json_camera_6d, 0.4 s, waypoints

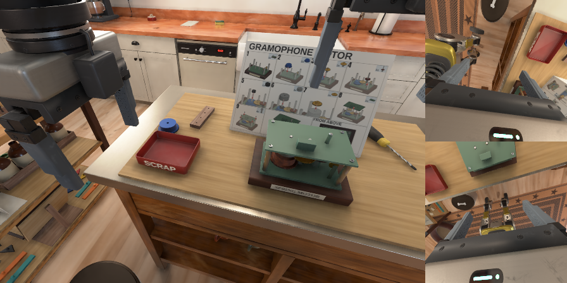R 190 -71 239, 0 75 66, 95 21 -24, 110. L -140 2 258, 0 76 66, 24 -64 73, 110. Base. Head 18 41. Camera 456, 0 -75 -66
{"right": {"position": [0.190, -0.071, 0.239], "rotation": [0.312, -0.623, 0.717, 0.950, 0.205, -0.236], "gripper": 0.110}, "left": {"position": [-0.140, 0.002, 0.258], "rotation": [-0.971, -0.155, 0.183, 0.240, -0.637, 0.733], "gripper": 0.110}, "base": [0.000, 0.000, 0.000], "head": [0.318, 0.715]}

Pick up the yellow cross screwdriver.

{"right": {"position": [0.191, -0.070, 0.238], "rotation": [0.312, -0.623, 0.717, 0.950, 0.206, -0.235], "gripper": 0.110}, "left": {"position": [-0.139, 0.002, 0.258], "rotation": [-0.971, -0.156, 0.183, 0.241, -0.637, 0.733], "gripper": 0.110}, "base": [0.019, -0.002, -0.167], "head": [0.318, 0.715]}
